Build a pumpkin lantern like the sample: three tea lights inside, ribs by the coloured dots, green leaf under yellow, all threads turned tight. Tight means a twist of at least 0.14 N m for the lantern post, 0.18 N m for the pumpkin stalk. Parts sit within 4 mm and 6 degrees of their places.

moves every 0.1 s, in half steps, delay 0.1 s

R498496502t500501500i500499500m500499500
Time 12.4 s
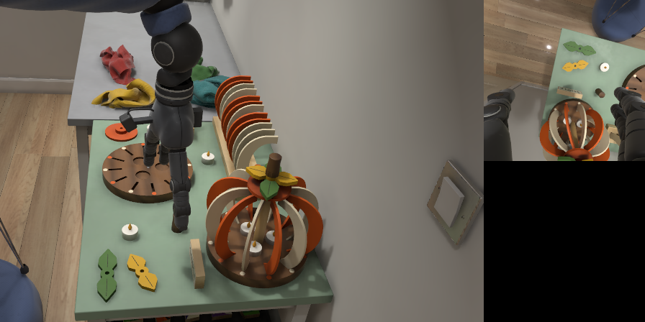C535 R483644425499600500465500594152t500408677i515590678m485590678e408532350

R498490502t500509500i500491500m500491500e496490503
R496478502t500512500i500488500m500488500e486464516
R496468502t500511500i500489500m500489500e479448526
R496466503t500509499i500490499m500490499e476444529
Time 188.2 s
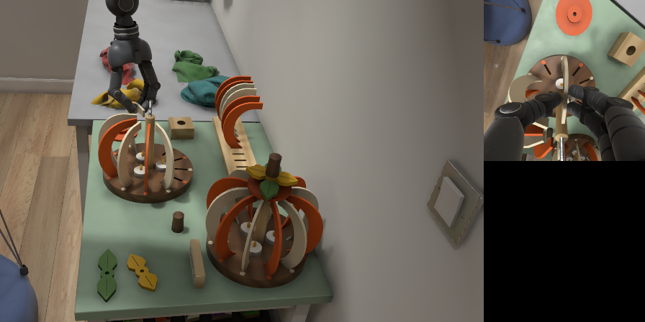C535 R451668536515598489581494558008t500485676i515516678m485515678e460528455

R498490500
R500476496
R503460492
R513446493500496500500e485466472
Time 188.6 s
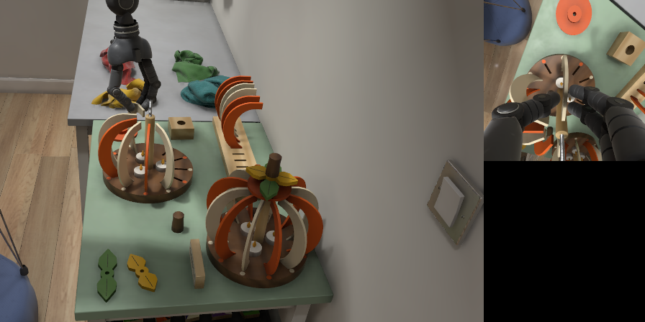C535 R451667535515598489581494559012t500482676i515516678m485516678e459526454

R527442497500490500500t500500501e481462470
R550450506500478500500e485472472
R571468517500468498500e493488477
R591486531502458498500e502504486
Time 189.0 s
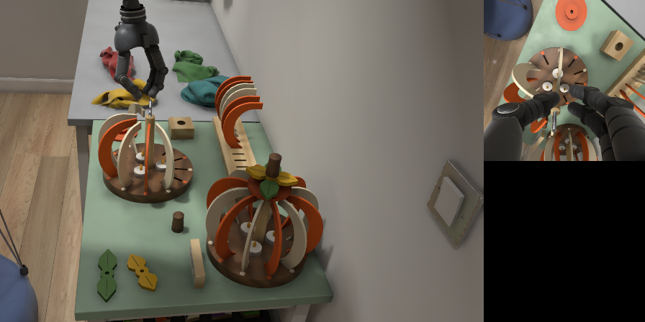C535 R457655534516598491576494565012t500481677i515516678m485516678e456519448

R604500539502452498500e507516493
R612506544502448496500e508520497
R610508543502446496500e510522501
R612506544504444497500e512524503
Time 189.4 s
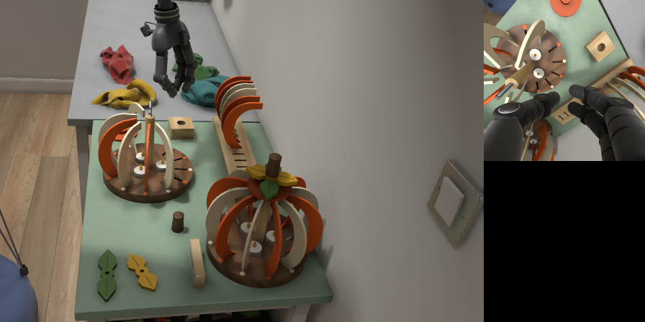C535 R476654540518598497554493584012t500482677i515516678m485516678e457520447

R614506542504446497500e511524507
R614508544504446497500e512528516
R610508543504448497500e513530524
R596508538504454498500e513528528
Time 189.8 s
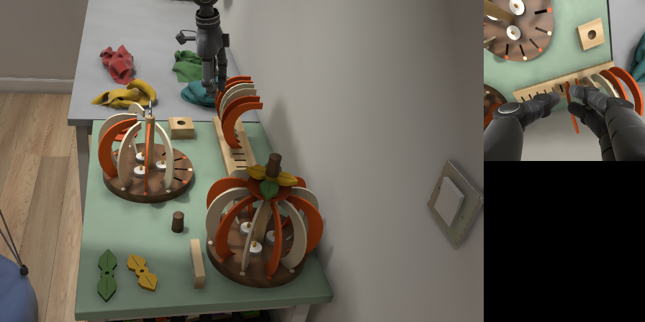C535 R503657550518598507512490599012t500482677i515516678m485517678e458524450

R581508530504460498500e511526527
R556506523502472496500
R533504514502482496500
R511500509
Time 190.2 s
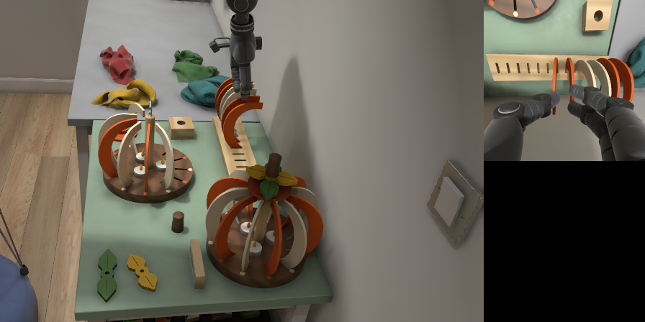C535 R521659557514598514483489598012t500482677i515516678m485517678e460528456

hold
hold
R498498502
hold
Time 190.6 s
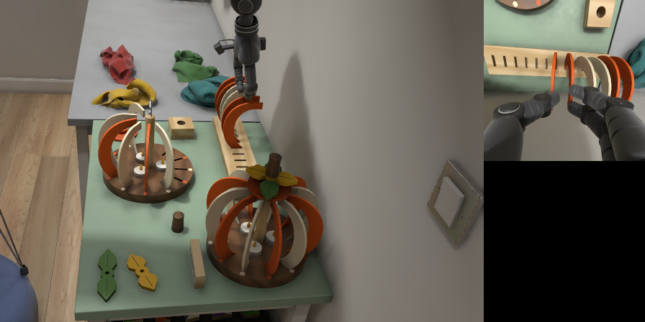C535 R523659558515598515480488597012t500482677i515516678m485517678e461529457

R498500500
R498502496
R501504492
R501506490
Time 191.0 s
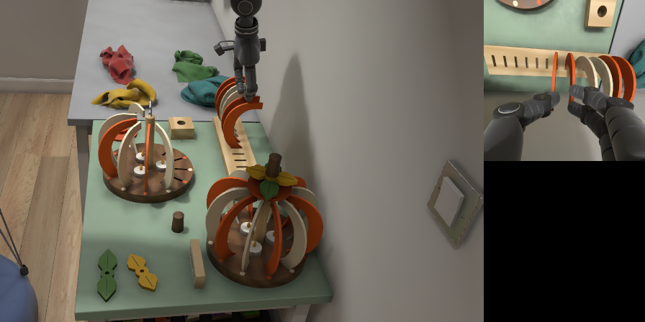C535 R523660557515598515480488597012t500482677i515516678m485517678e461529456

R501508488
R501508488500502500500
R501510488
R501512490
